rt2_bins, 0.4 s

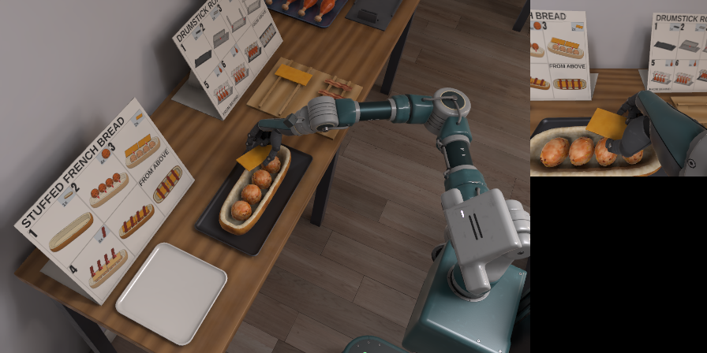R 620 -215 106, 17 53 -83, 95 -32 0, 33, tips 15 13 124, 15 77 126, 6 44 73, -10 40 65, -21 39 59. Base. Camera 227 545 1212, 25 -52 -82, -88 -47 3

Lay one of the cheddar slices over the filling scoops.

0 114 183 121 128 128 182 209 129 130 128 129 127 128 128 128 127 128 129 127 128 128 127 128 128 128
